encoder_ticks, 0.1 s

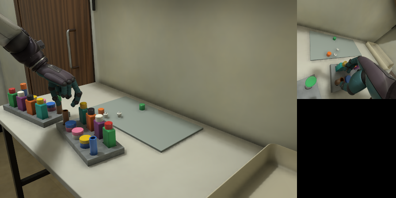R joints -56 18 -21 108 -39 56 108, 465 164 97, 5 1 -100, 66 -75 3, 33, tips 15 22 124, 24 70 125, 6 71 125, -10 41 60, -22 40 55. Torso joints 633. Base. Camera 32 -572 430, 70 61 -37, 66 -75 1
1413,2248,1804,3275,1602,2688,3275,33,15,22,124,24,70,125,6,71,125,-10,41,60,-22,40,55,633,0,0,2048

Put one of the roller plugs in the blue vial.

1476,2268,1793,3166,1650,2735,3167,34,15,23,124,24,71,125,6,72,125,-10,42,64,-22,40,58,633,0,0,2048
